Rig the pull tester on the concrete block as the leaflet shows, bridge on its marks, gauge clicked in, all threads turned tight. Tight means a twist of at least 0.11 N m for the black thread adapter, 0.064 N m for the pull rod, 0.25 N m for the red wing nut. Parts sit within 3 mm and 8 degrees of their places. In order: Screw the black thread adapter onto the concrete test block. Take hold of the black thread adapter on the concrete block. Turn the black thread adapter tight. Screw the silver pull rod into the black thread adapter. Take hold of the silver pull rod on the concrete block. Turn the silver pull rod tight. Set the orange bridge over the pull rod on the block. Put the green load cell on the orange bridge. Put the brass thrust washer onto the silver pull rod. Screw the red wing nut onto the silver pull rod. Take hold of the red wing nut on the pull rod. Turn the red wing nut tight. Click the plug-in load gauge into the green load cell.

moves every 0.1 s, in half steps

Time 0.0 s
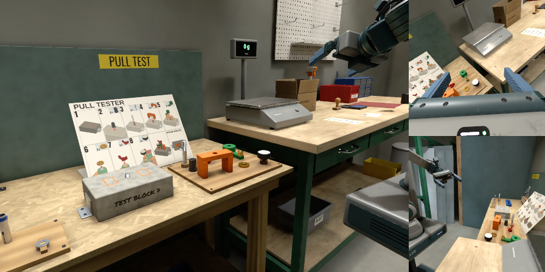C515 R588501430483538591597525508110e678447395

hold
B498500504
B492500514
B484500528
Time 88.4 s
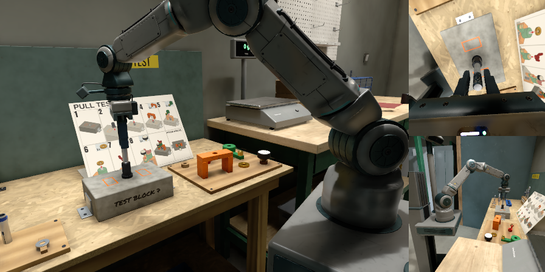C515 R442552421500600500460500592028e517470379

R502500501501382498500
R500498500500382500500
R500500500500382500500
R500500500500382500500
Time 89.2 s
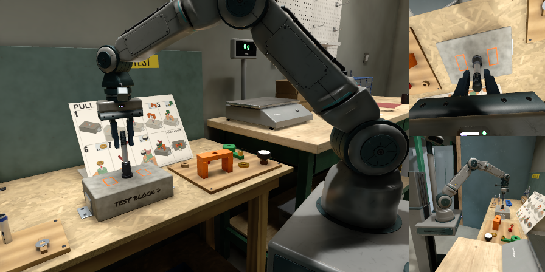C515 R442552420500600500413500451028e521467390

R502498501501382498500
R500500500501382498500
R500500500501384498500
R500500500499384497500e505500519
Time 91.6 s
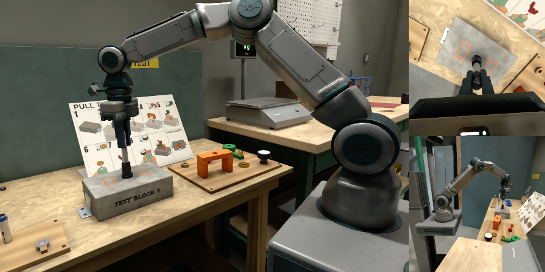C515 R443552420500600500529500596015e528471415

hold
R500500500501506498500
R500500500500542500500
R500500500500586500500
R500500500500612500500
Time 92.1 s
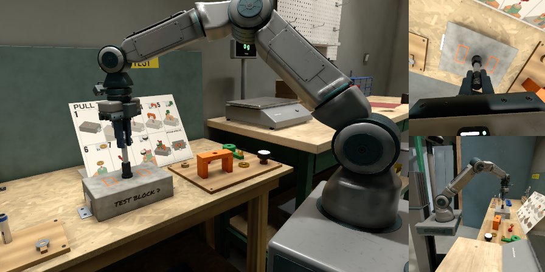C515 R443552420500600499547501588015e528470413

R500500500500618500500
R500500500502618501500
R500500500502618501500
R502500501499618502500
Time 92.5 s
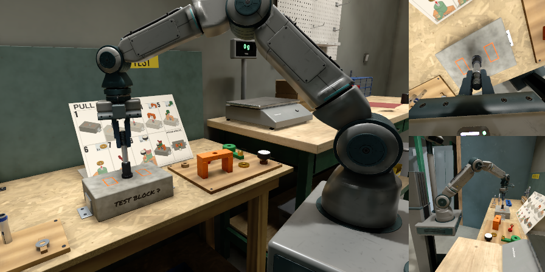C515 R442552420500600500599500515015e526468407

R502500501501618503500
R502500501501618503500
R503500502501618503500
R503498502501618503500
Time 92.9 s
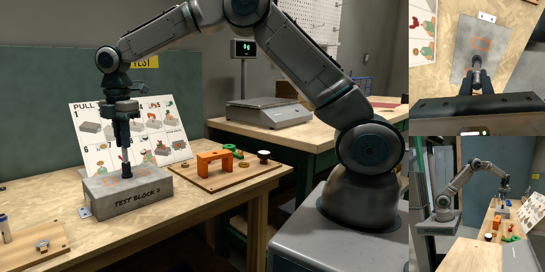C515 R442552420501600500577499436015e525468402

R504498500501618503500
R504498500501618503500e496494465
R504498500501618503500
R506498499502620504500
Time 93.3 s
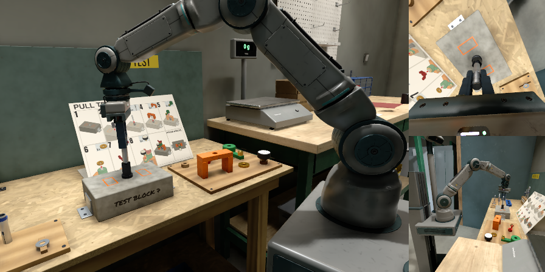C515 R442552421501600499515499401015e523468396

R506498499502620504500
R506498499502618504500
R506498499501618503500
R506498499502618501500
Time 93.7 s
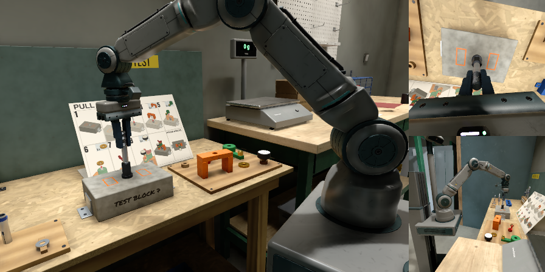C515 R442552421500600499428500430015e521468391

R504498498502618501500
R504500498502618501500
R504500498501618503500
R504500498501618503500
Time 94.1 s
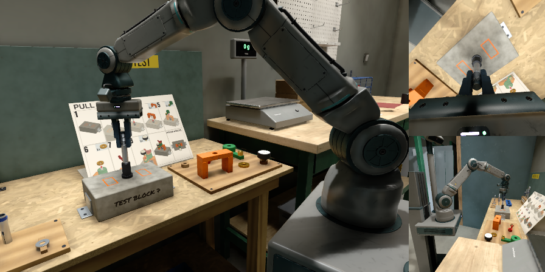C515 R442552421500600500400500507015e519468386

R502500497501618503500
R502500497501618503500
R502500497501618503500
R499500497501618503500
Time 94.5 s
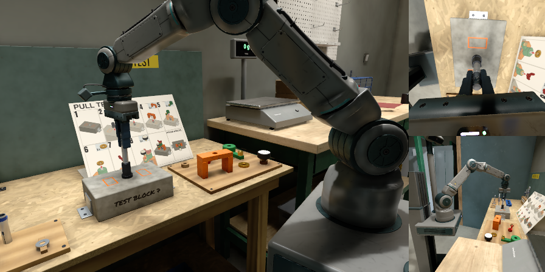C515 R443553421501600500430501572015e517470381

R499500497501618503500
R499500497501616503500e486512466
R498500499501612503500
R498500499502576501500
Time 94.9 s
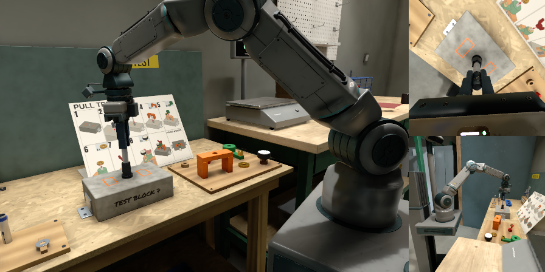C515 R443553421501600500516500599015e514473375

R498500499502532501500
hold
hold
R500500500501500503513
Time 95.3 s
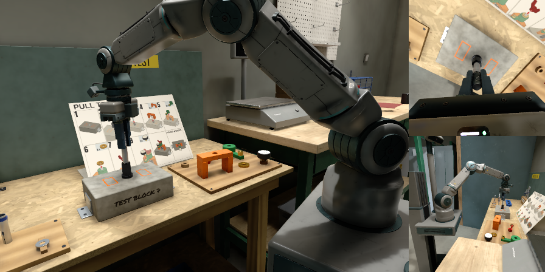C515 R443553421501600500530500595015e514473374

hold
hold
hold
R500500500501494498500
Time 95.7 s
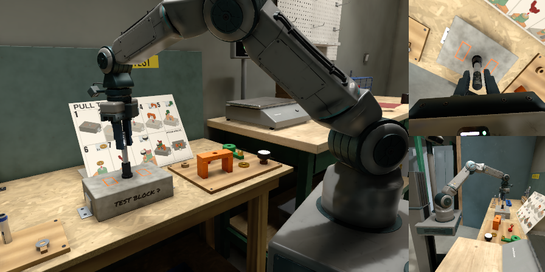C515 R442553421500600500530500595028e514473374

R500500500501458498500
R500500500500414500500
R501498503500388500500
R501498503502382501500
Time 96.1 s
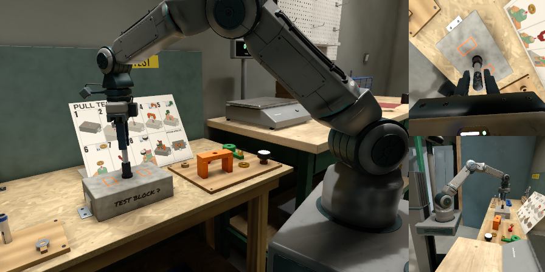C515 R443553421500600500481500598028e516471377

R500500500501382498500
R500500500501382498500
R500498500501382498500
R500498500500382500500
